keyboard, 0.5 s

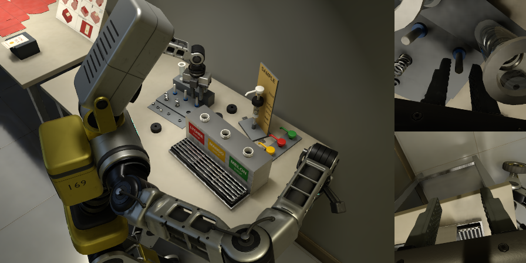R 273 819 504, 0 100 0, -76 0 -65, 50. L -3 992 1175, 0 100 0, 94 0 -35, 24. Base. Camera 1062, 0 72 70, 100 0 0

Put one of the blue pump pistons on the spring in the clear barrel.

L> f8
